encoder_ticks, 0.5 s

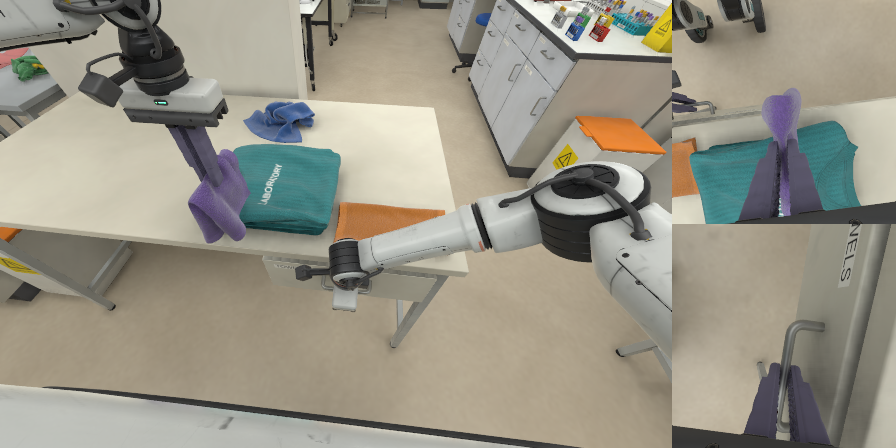R joints 79 2 -123 87 -117 57 11, 429 10 734, 24 0 -97, 97 -1 24, 11. L joints 112 49 -107 95 -76 89 -137, 486 271 1042, 0 0 -100, 1 100 0, 10. Torso joints 402. Base. Head 6 52. Camera 146 8 1364, 62 6 -78, 10 -100 0
2946,2075,643,3033,713,2701,2169,11,3320,2607,832,3126,1183,3058,487,10,402,0,0,2048,2113,2635

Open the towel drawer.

2954,2071,633,3047,721,2698,2182,0,3321,2608,833,3128,1183,3059,490,6,402,0,0,2048,2113,2635
